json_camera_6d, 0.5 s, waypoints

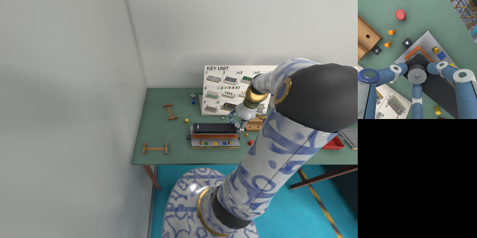R 298 30 684, 0 62 78, -95 23 -18, 38, tips 0 -27 147, 23 13 146, -24 13 147. Base. Camera 687, 0 -61 -79
{"arm": {"position": [0.298, 0.030, 0.684], "rotation": [0.297, 0.748, -0.593, -0.955, 0.234, -0.184], "gripper": 0.038, "thumb": [0.000, -0.027, 0.147], "index": [0.023, 0.013, 0.146], "middle": [-0.024, 0.013, 0.147]}, "base": [0.000, 0.000, 0.000]}

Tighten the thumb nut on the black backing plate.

{"arm": {"position": [0.298, 0.031, 0.684], "rotation": [0.677, 0.575, -0.459, -0.736, 0.533, -0.417], "gripper": 0.013, "thumb": [0.000, -0.019, 0.147], "index": [0.017, 0.010, 0.147], "middle": [-0.018, 0.010, 0.147]}, "base": [0.000, 0.000, 0.000]}
